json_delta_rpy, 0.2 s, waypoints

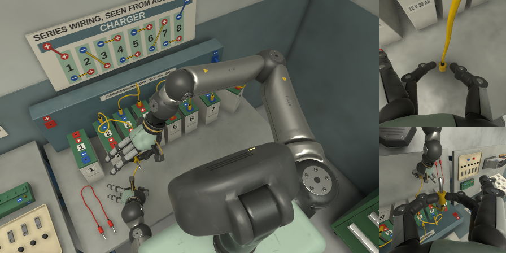R 427 55 1158, 1 49 -87, 0 87 49, 9, tips 0 -16 128, 23 78 145, 0 11 130, -23 78 145. L 501 78 794, 65 -21 -73, -42 -90 -12, 27, tips 0 23 144, 23 -103 129, 0 -21 146, -23 -100 131. Base. Camera 7 129 1918, 48 -31 -82, -52 -86 2

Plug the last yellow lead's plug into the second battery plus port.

{"right": {"position": {"x": -0.4, "y": -0.1, "z": 0.2}, "grip": 0.00, "thumb": {"thumb_x": 0.0, "thumb_y": 8.3, "thumb_z": -4.3}, "index": {"index_x": 0.0, "index_y": -0.1, "index_z": 0.1}, "middle": {"middle_x": 0.0, "middle_y": -13.4, "middle_z": -7.6}, "ring": {"ring_x": 0.0, "ring_y": -0.1, "ring_z": 0.1}}, "left": {"position": {"x": -0.1, "y": 0.0, "z": 0.1}, "grip": 0.16, "thumb": {"thumb_x": 0.0, "thumb_y": -3.0, "thumb_z": 0.0}, "index": {"index_x": 0.0, "index_y": 0.1, "index_z": 0.1}, "middle": {"middle_x": 0.0, "middle_y": 4.0, "middle_z": 0.0}, "ring": {"ring_x": 0.0, "ring_y": -2.8, "ring_z": -2.7}}, "base": {"forward": 0.1, "left": 0.2, "turn_left": 0.0}}
